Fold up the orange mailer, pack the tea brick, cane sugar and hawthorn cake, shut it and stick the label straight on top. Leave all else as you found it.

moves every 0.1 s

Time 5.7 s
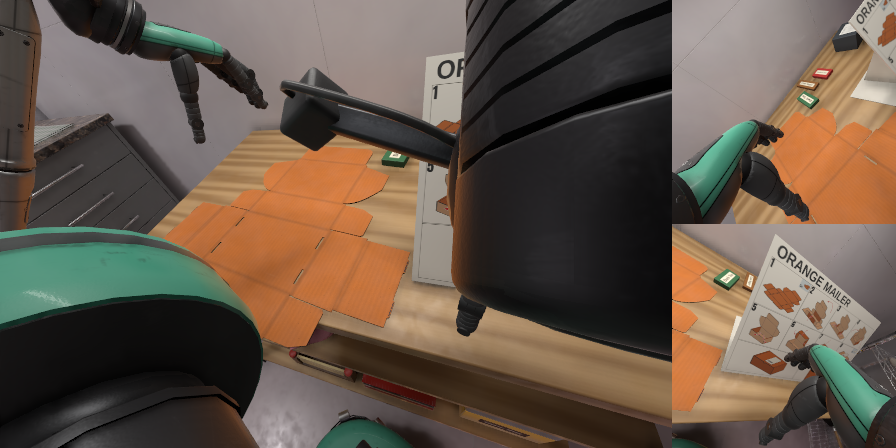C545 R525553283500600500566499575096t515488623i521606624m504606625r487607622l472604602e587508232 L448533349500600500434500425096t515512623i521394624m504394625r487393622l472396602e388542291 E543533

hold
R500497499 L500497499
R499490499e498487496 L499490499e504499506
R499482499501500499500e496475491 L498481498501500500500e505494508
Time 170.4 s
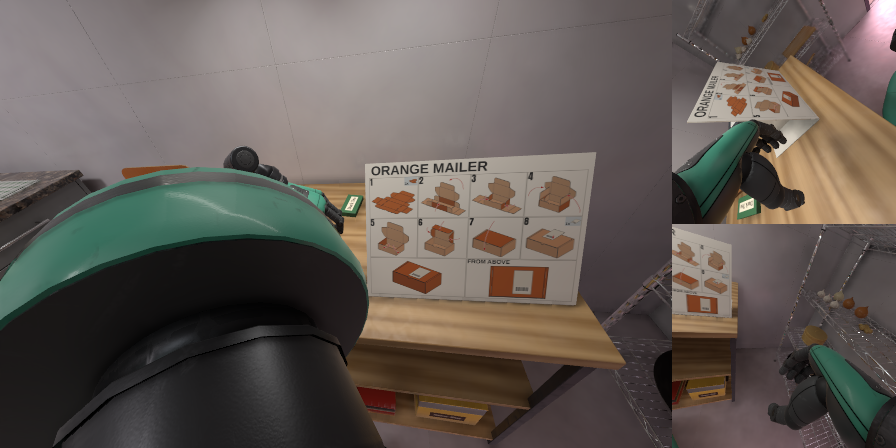C538 R612588209482594530570491570045t515517624i521577626m504577625r488577622l473580609e549565116 L481595358504598517402500521074t515497625i521409626m504408625r487408622l472407608e421581294 E568536

E557499
hold
hold
hold
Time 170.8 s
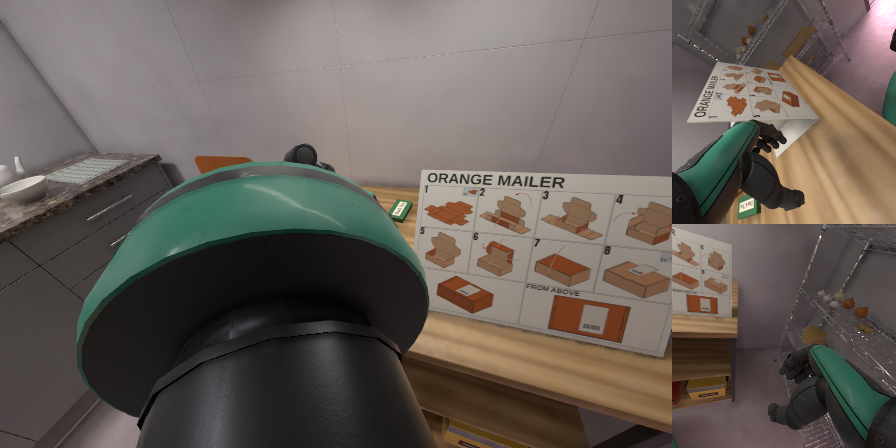C537 R608589193486594532580491560045t515517624i521577626m504577625r488577622l473580609e532565110 L500595359506598516406500535074t515497625i521409626m504408625r487408622l472407608e431582304 E576536

hold
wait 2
L511506518501501499500t500502500i500498500m500498500r500498500l500498499
L521513536503503499500
L526516544504504499500
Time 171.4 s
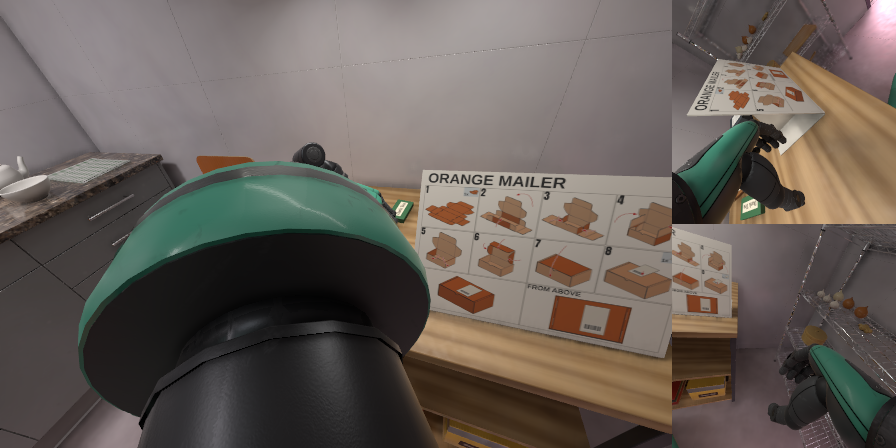C537 R608589193486594532580491559045t515517624i521577626m504577625r488577622l473580609e532565111 L504598367507598518407500537076t515499625i522408626m504407625r487407622l473407608e434581311 E576536

L526515544504504499500
L525514543504504498500
L525514543505504498500
L525515543505503498500
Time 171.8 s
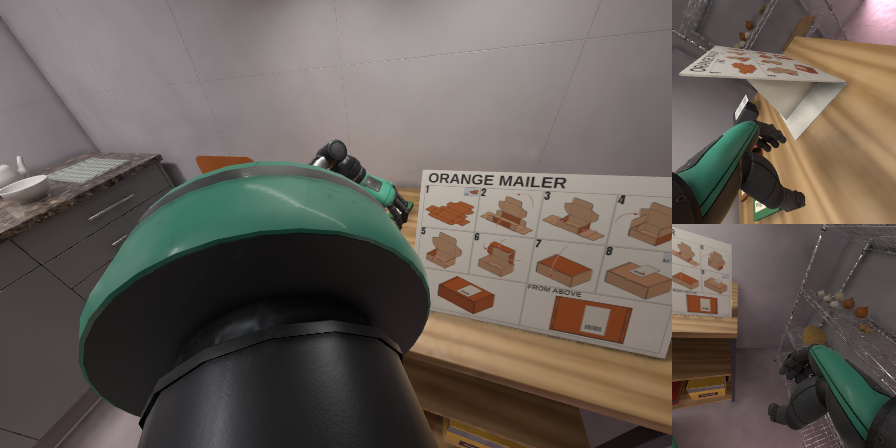C537 R608589193486594532580491559045t515517624i521577626m504577625r488577622l473580609e532565110 L514604383510597521409501541077t515499625i522407626m504407625r487406622l473407608e443578325 E576536

L525515544505503498500
L525515544504504498500
L525514543504504498500
L524514543505503498500
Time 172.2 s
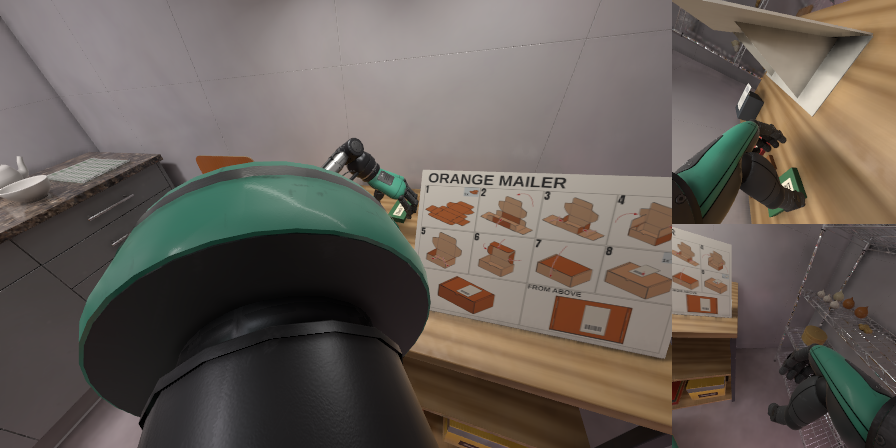C537 R608589193486594532580491559045t515517624i521577626m504577625r488577622l473580609e532565110 L525611402514596525412501547077t515499625i522407626m504407625r487406622l473407608e456573338 E576536

L522512540505503499500
L516508531504502499500
L510504521503501499500
L504502510
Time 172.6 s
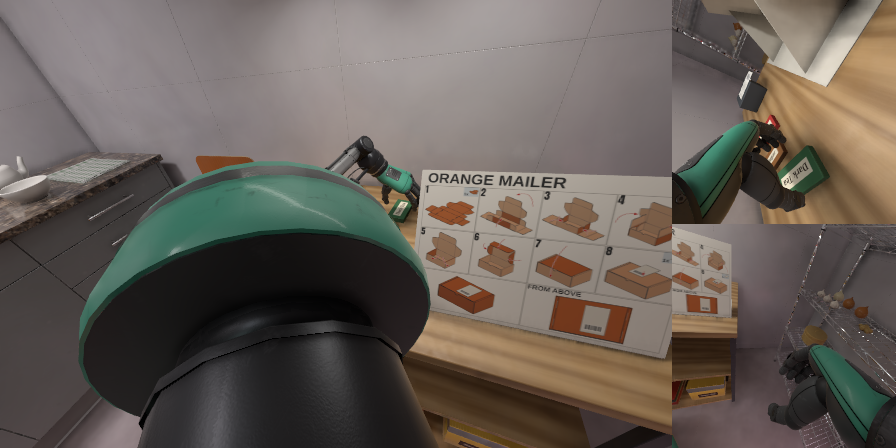C537 R608589193486594532580491559045t515517624i521577626m504577625r488577622l473580609e532565110 L534616417517594528414500550077t515499625i522407626m504406625r487406622l473407608e469566346 E576536

L501500503
hold
hold
hold
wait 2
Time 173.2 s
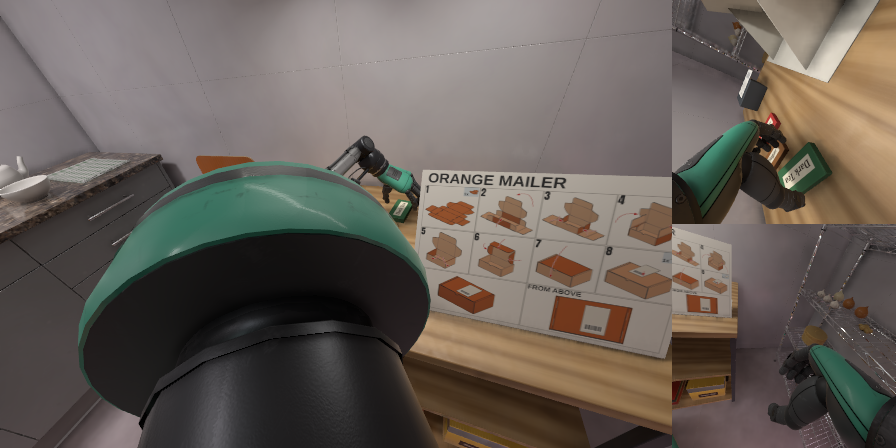C537 R608589193486594532580491559045t515517624i521577626m504577625r488577622l473580609e532565110 L534616418517594529414500550077t515499625i522407626m504406625r487406622l473407608e470566346 E576536

hold
hold
L498510502
L497520505
L497520504
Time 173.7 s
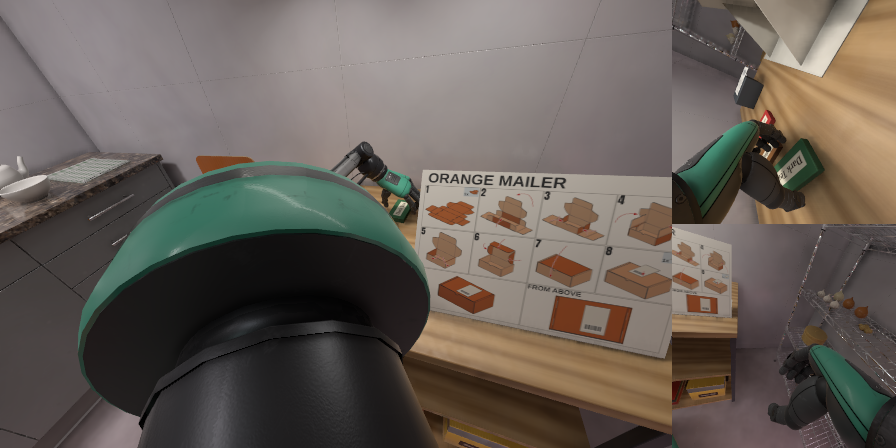C537 R608589193486594532580491559045t515517624i521577626m504577625r488577622l473580609e532565110 L534622419517594529414500550077t515499625i522407626m504406625r487406622l473407608e472567346 E576536

L499512502
L500509500501500500500
L500508500
hold
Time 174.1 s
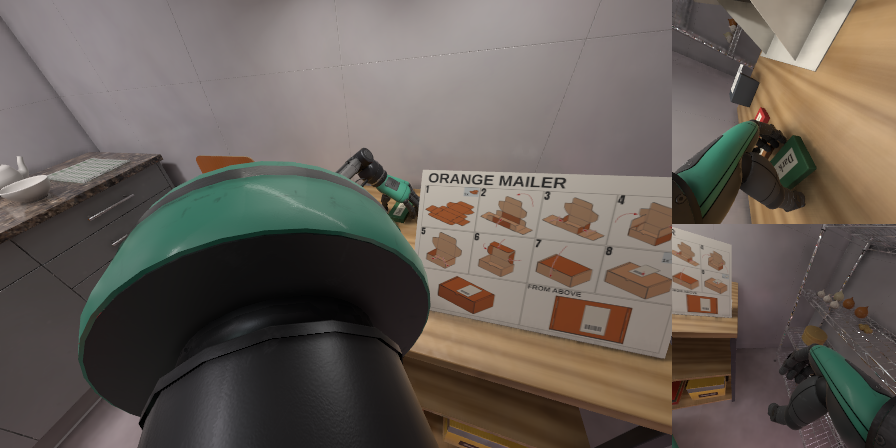C537 R608589193486594532580491559045t515517624i521577626m504577625r488577622l473580609e532565110 L534626419517594530414500550078t515499625i521407626m504406625r487406622l473407608e473568346 E576536

L500502500
L500502500
hold
Lt500499500i500501500m500503500r500502500l500504501
Lt500493500i500507500m500508500r500508500l500509501
Lt500490500i500510500m500512500r500512500l499513501
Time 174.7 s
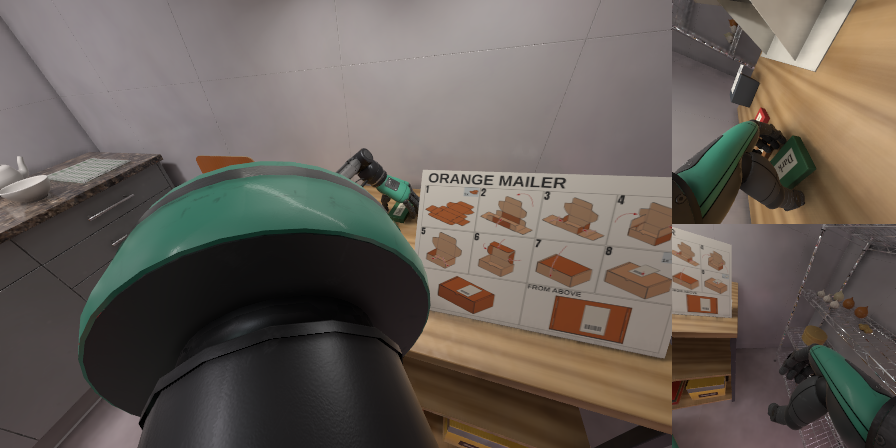C537 R608589193486594532580491559045t515517624i521577626m504577625r488577622l473580609e532565110 L534626419518594530414500550075t515498625i521407626m504409625r487409622l473412610e473568346 E576536

Lt500490500i500511500m500512500r500512500
Lt500490500i500511500m500512500r500512500l499508499
Lt500491500i500511500m500507500r500506500l500504500
Lt500503500i500511500m500500499r500505500l500503500
